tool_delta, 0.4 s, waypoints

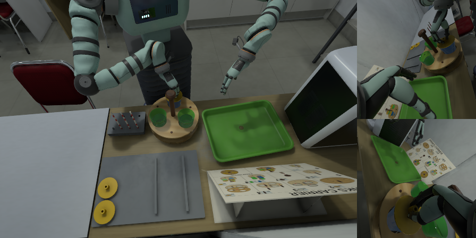R -48 621 529, 2 100 -2, 54 -3 -84, 10, tips 12 27 104, 19 49 105, 5 51 105. L 193 554 512, 0 100 0, 65 0 76, 81, tips 13 10 103, 17 -88 105, 3 -90 106. Base. Camera 756, -4 85 53, 100 4 0

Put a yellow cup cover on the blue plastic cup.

R500501499500500500498t500499500i500499500m500499500 L500500500t500500500i500499500m500499500 B500500500
